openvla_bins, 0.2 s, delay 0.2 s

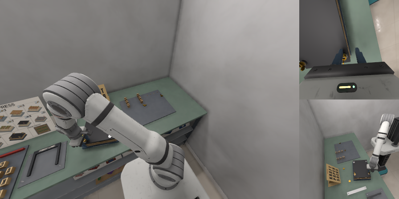R -428 292 674, 0 70 71, 8 71 -70, 39. Base. Camera 1644, 0 -70 -71

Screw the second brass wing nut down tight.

121 121 135 128 128 128 88 128 128 128
